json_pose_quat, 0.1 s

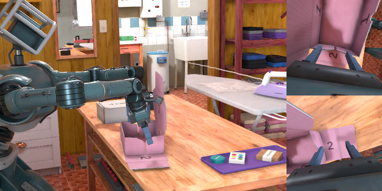R 526 -191 97, 28 8 -96, 6 -100 -7, 70. L 509 123 87, 2 -18 -98, -100 -2 -2, 77. Base. Camera 411 -1720 577, 6 98 -20, 100 -7 -3
{"right": {"position": [0.526, -0.191, 0.097], "rotation": [0.039, -0.989, -0.024, -0.142], "gripper": 0.070}, "left": {"position": [0.509, 0.123, 0.087], "rotation": [0.058, 0.710, -0.698, 0.073], "gripper": 0.077}, "base": [0.000, 0.000, 0.000]}

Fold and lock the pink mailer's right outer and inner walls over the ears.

{"right": {"position": [0.524, -0.223, 0.077], "rotation": [0.056, -0.996, -0.024, -0.071]}, "left": {"position": [0.508, 0.122, 0.068], "rotation": [0.061, 0.709, -0.699, 0.064], "gripper": 0.078}}
